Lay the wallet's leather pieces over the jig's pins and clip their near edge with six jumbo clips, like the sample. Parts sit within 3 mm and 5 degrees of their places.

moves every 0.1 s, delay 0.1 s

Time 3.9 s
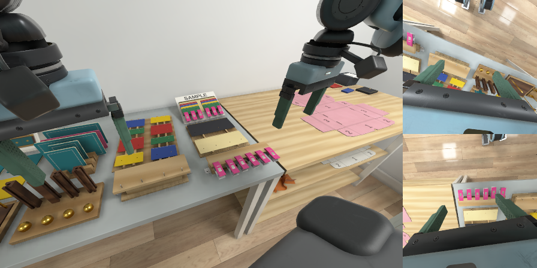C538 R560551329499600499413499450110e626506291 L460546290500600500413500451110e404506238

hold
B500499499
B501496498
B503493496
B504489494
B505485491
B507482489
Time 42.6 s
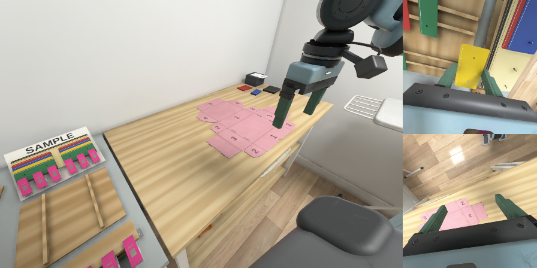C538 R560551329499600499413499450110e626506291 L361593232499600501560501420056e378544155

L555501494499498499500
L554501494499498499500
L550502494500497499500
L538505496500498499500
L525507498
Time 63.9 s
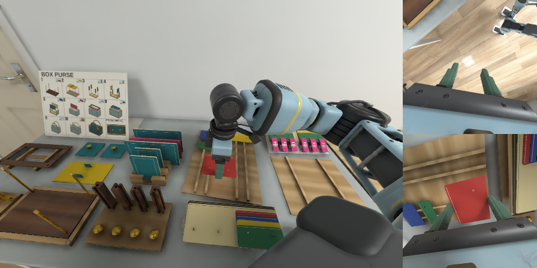C538 R513593324500600500488500401080e590551327 L398566233501600500564500423052e375539165

R472501464500499500500e466503508
R475500468500498500500
R481502477
R488504486
R494503493
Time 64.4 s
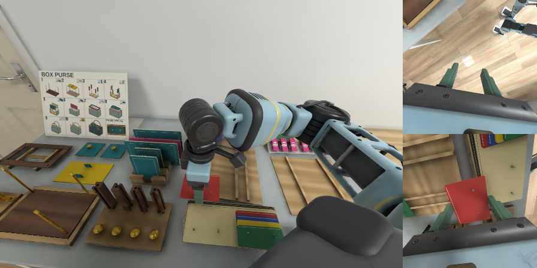C538 R502594309501600501490501401080e575553330 L398566233501600500564500423052e375539165

R498502497
R500501499
R500501500
hold
hold
R503500491
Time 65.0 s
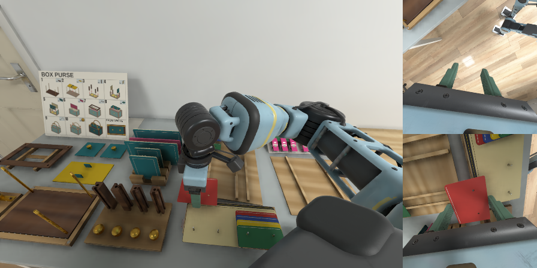C538 R501595308500600501490501400080e574553330 L398566233501600500564500423052e375539165

R505499480500499500500
R508499467500497500500
R511499460500497500500
R510500466500498500500e491497500
R506501476e492491501
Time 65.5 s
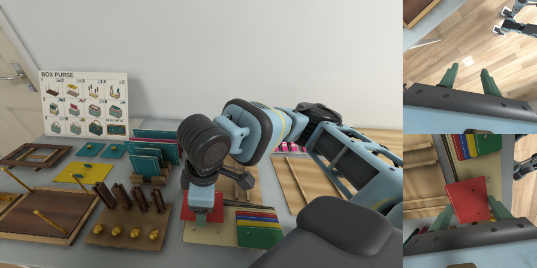C538 R506595293500600501494501400080e572554330 L398566233501600500564500423052e375539165

R503502487e496490501
R501502495e500493501
R500501499e500496500
hold
R500500500500499500500
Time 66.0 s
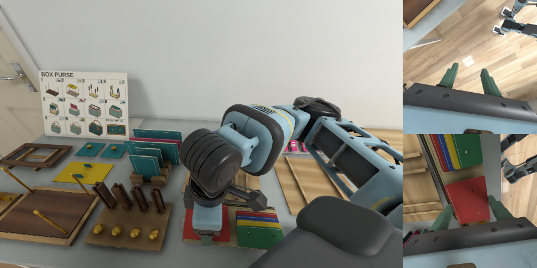C538 R507595288500600501494501400080e571550330 L398565233501600500564500423052e375539165

hold
hold
R500501500
hold
R501501500
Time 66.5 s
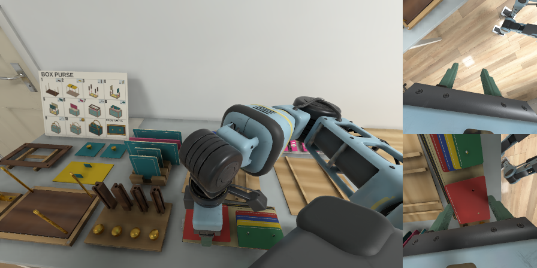C538 R507596288500600501495501400080e571550330 L398565233501600500564500423052e375539165

hold
hold
hold
R498501500500502500500
R497502500500503499500
R498503500
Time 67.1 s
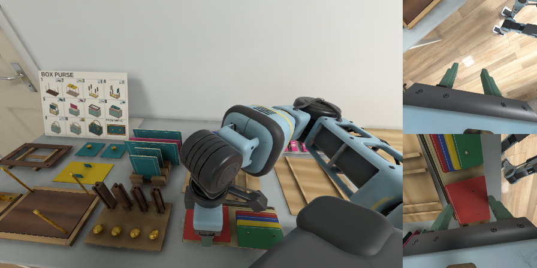C538 R507596288501600501493501400080e570551330 L398565233501600500564500423052e375539165

hold
R500502500
R500504500
R500506500
R501506500
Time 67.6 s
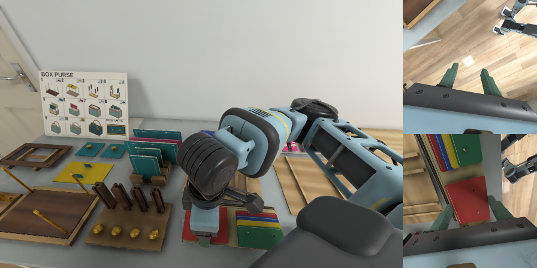C538 R506598288501600501492501400080e570552330 L398565233501600500564500423052e375539165

R501505500
R500503499500500500508
hold
hold
hold
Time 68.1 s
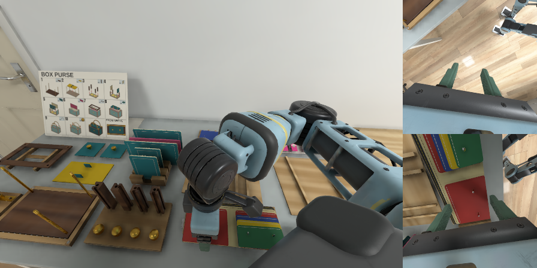C538 R507600288501600501492501400088e570553330 L398565233501600500564500423052e375539165

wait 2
R500492503
R501484509500501501490
R502484525
R504490540499501500500
R505495550
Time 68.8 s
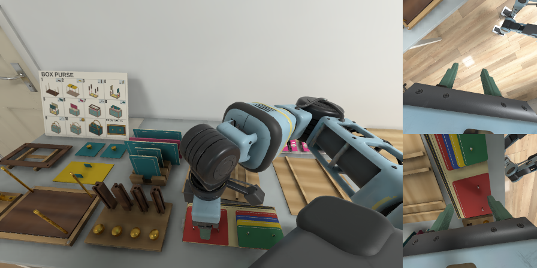C538 R507594295500600500491500400078e577550330 L398565233501600500564500423052e375539165

R505498553500501500500
R505500553501502500500
R505500552e513496497
R505500552500501500500e509495498
R505500552500502500500
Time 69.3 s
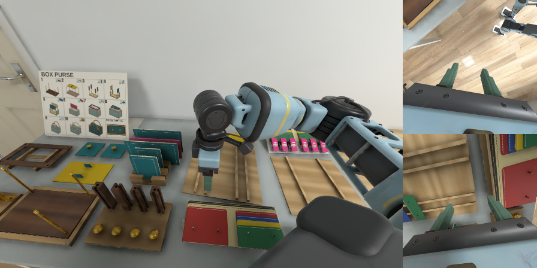C538 R509593324501600500489500401078e586549328 L398566233501600500564500423052e375539165

R504501552
R504500552501501500500
R504500551501501500500
R504500551501502500500
R504500552
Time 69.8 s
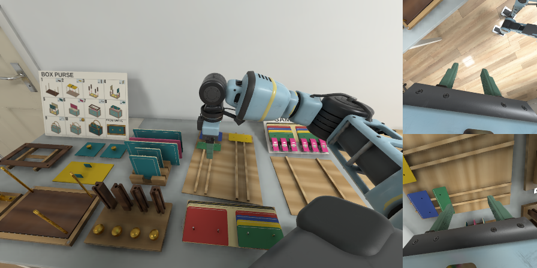C538 R511593353500600499486500401078e583548329 L398565233501600500564500423052e375539165

R504501552500501500500e481493504
R503502552500501500500
R503504550501502501500
R503514544
R502522535
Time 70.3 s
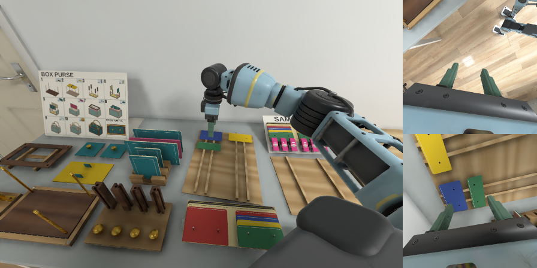C538 R514595382500600499483499401078e570547331 L398565233501600500564500423052e375539165

R500524521
R499521509
R499513503
R499507501
hold
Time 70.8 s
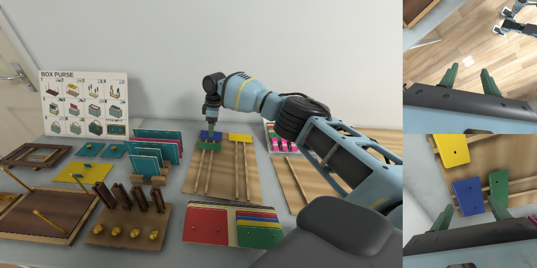C538 R514605390500600500483500401078e564551331 L398565233501600500564500423052e375539165

hold
hold
hold
R499507499500500499500
R498514499
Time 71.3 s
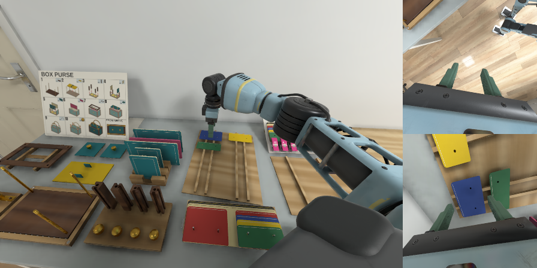C538 R514606390500600500483500401078e564551331 L398565233501600500564500423052e375539165

R498515500
R500512501
R500508500
hold
R500501500
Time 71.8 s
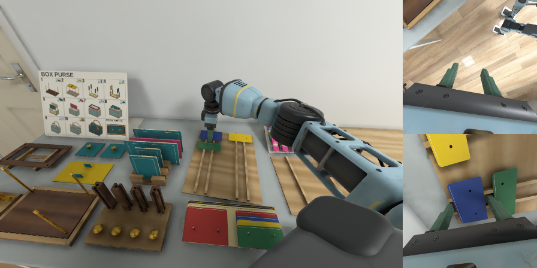C538 R513612390500600500483500401078e563554330 L398565233501600500564500423052e375539165

R500501500500499500488
hold
R500500500500500500500
hold
hold
R500500500500500500497
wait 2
R500490500
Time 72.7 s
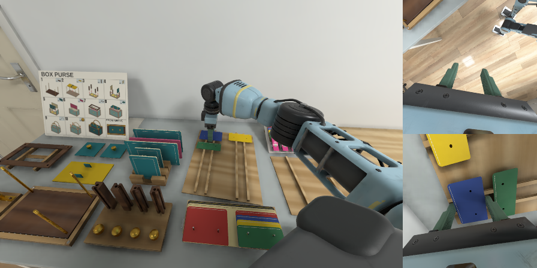C538 R513612390501600500484500401068e563554330 L398565233501600500564500423052e375539165

R500478499
R499464493
R498458484e516480501
R498467470500499500500e526485500
R498482457e532495498
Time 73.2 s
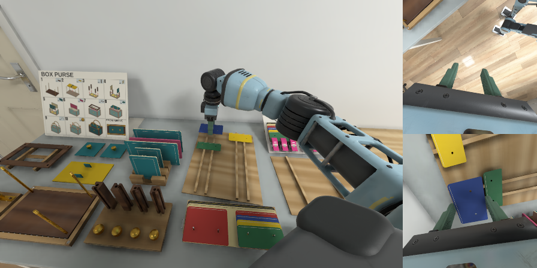C538 R513596385500600501484501401068e571547331 L398565233501600500564500423052e375539165

R497493450500499500500e531501497
R496498446499499500500
R495501445499499500500
R495501445499498500500
R496501445
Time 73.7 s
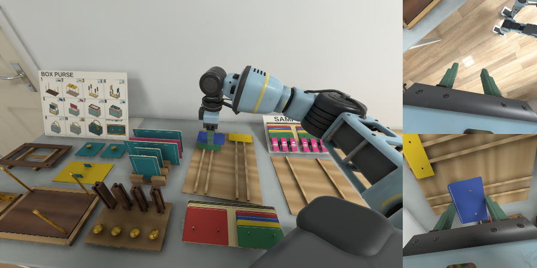C538 R511593356501600501486501401068e584548329 L398565233501600500564500423052e375539165

R496500445499499500500
R495501444e504499499
R495501444499499500500
R495500445499498500500
R495501445
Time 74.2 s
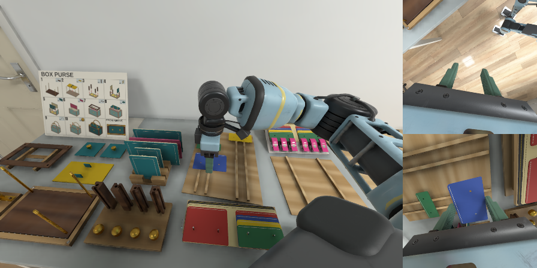C538 R510593326501600501489501401068e586549328 L398565233501600500564500423052e375539165

R494501445499499500500
R494501445
R495500447499499500500e476499504
R496501450499498500500e472498503
R497504463
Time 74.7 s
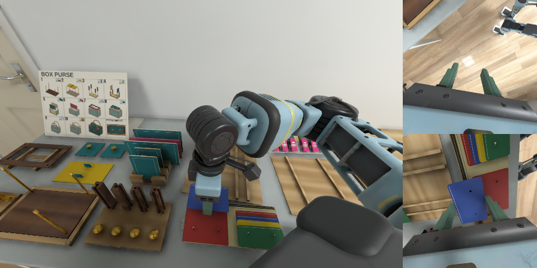C538 R508593296501600500491500400068e574549330 L398565233501600500564500423052e375539165

R498507475
R499507487
R499505495
hold
hold
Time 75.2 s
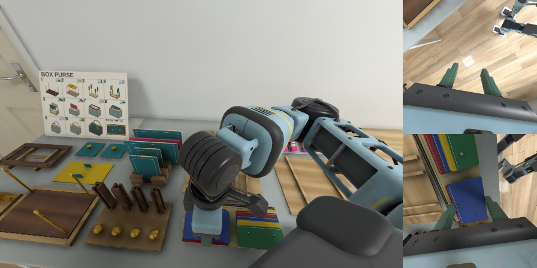C538 R507596286501600500492500400068e570551330 L398565233501600500564500423052e375539165

hold
R499501501500499500500
R498502501
R498502500
R499502500
R500502500
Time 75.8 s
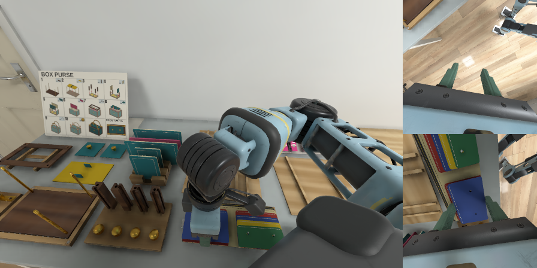C538 R506597286501600500493500400068e569552330 L398565233501600500564500423052e375539165

R501503500
R500505500
R500506500
R500504500
R500502500500500500508
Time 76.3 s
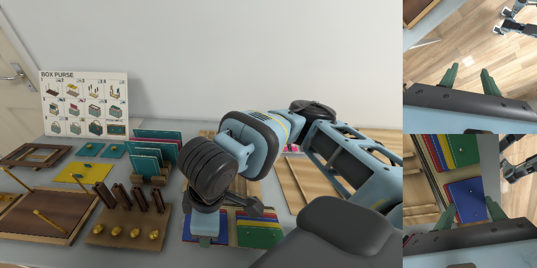C538 R506599286501600499493500400068e570553330 L398565233501600500564500423052e375539165

hold
hold
R500500500
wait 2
R501491503
R504483509500500500490
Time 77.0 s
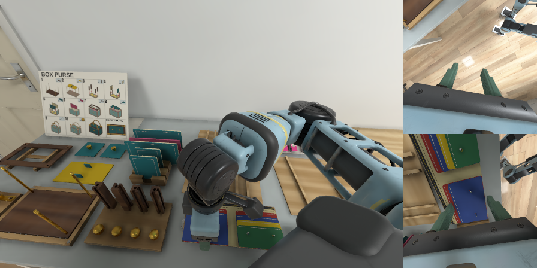C538 R507598287501600499493499400076e570552330 L398565233501600500564500423052e375539165

R511485524
R518491540500501500500
R521496548500502500500
R522499550
R522500550501501500500
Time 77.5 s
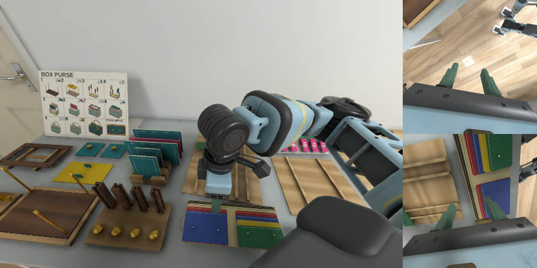C538 R515593308501600499491499400066e589550327 L398565233501600500564500423052e375539165

R521500550501502500500e530496490
R521500550e526495490
R522500550500501500500e521496491
R522500549500502500500
R522500550
